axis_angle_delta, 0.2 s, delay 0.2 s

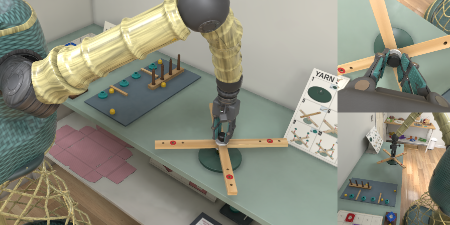R 652 -385 115, 1 0 -100, -40 92 0, 31. Base. Camera -237 -1224 1109, 49 63 -60, 80 -60 2

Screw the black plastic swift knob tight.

position: -0.2 0.0 -0.1; rotation: 0.00 0.01 -1.00 55.5; gripper: 2.2
base: 0.0 0.0 0.0
